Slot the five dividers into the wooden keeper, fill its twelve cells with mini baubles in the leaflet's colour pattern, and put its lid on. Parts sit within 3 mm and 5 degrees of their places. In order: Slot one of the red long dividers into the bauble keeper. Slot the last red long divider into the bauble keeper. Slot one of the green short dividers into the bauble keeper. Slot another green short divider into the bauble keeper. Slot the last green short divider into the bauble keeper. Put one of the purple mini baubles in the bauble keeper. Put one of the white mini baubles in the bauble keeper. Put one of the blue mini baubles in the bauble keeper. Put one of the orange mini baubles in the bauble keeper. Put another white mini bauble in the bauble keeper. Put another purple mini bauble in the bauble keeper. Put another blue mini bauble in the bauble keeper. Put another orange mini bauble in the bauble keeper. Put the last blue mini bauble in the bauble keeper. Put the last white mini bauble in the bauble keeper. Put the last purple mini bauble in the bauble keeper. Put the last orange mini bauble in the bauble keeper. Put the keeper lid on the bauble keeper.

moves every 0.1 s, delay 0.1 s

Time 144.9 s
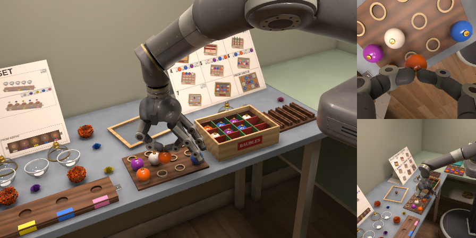C530 R483642453500600500597500476002t500485658i530605670m500511660r470606670e536527384

R540486526500510500500e505486505
R543489528500511500500
R544492528500512499500
R544494528500512499500
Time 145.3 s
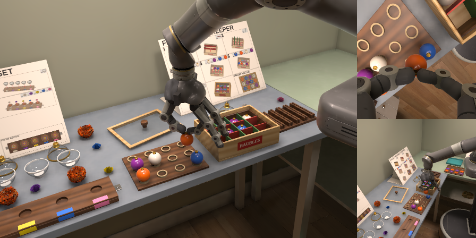C530 R498637463499600500593501462002t500485658i530605670m500511660r470606670e538521385

R544496529500511499500
R543497528500511500500
R544498528500512500500
R544499529500512499500
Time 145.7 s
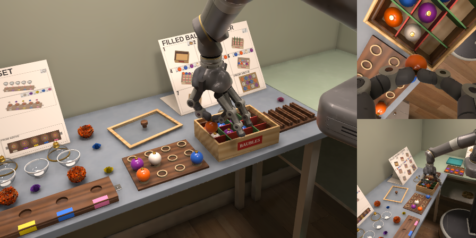C530 R518635476499600500585501447002t500485658i530605670m500511660r470606670e538516392

R543501529500511499500e492501523
R544503528500511499500
R543504527501511500500
R540506526501511500500
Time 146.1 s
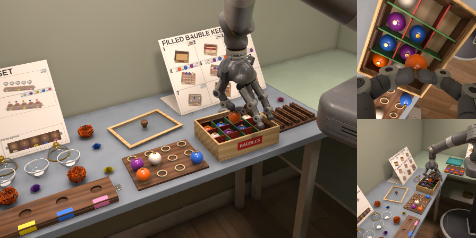C530 R537636489499600500574500433002t500485658i530605670m500511660r470606670e535515403

R536508523500509499500
R530509519500508499500
R521511514501506500500
R514513509501504500500
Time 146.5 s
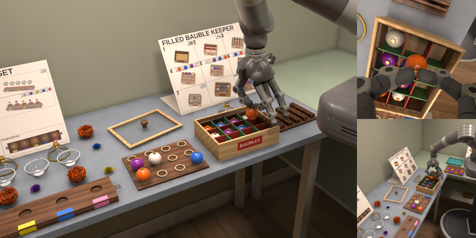C530 R552640499499600500564500423002t500485658i530605670m500511660r470606670e532517417

R507511504
R502507501
R500504500
hold
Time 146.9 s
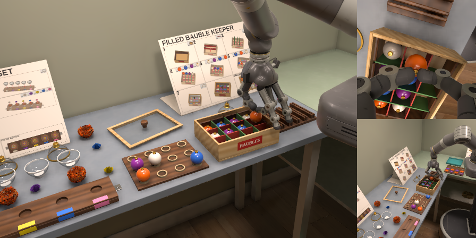C530 R554644500500600501562501422002t500485658i530605670m500511660r470606670e530520422

hold
hold
R500502499
R500505499
R500510500
